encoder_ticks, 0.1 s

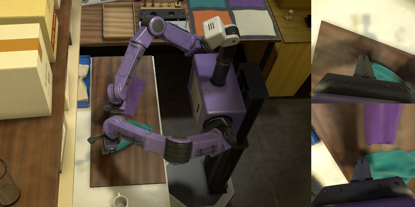R joints 129 7 46 93 -35 -65 -1, 507 -21 38, 11 -1 -99, -98 17 -11, 2. L joints 131 28 40 102 96 61 47, 550 155 41, 23 0 -97, 14 -99 3, 3. Torso joints 743. Base. Camera 494 979 1540, -11 -58 -81, -99 10 6
3512,2123,2574,3110,1649,1304,2040,2,3539,2361,2501,3206,3135,2741,2587,3,743,0,0,2048

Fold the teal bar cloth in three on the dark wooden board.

3597,2121,2586,3172,1591,1334,2090,4,3628,2397,2486,3286,3087,2725,2634,4,743,0,0,2048
